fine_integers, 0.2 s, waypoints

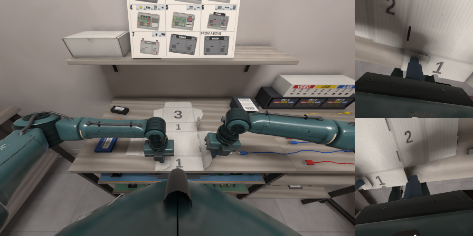R 352 -148 855, 0 13 -99, 1 -99 -13, 0. L 347 68 819, 0 0 -100, 2 -100 0, 0. Base. Head 0 45. Camera 110 0 1314, 71 0 -71, 0 -100 0
35162,-14804,85465,-30100,-162,-31,0,34724,6839,81922,-31400,-284,30,0,0,0,0,13,7847

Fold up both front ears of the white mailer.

35158,-11278,85475,-31147,-169,-25,0,34630,6770,81435,-31436,-278,86,6,0,-15,-5,26,7844
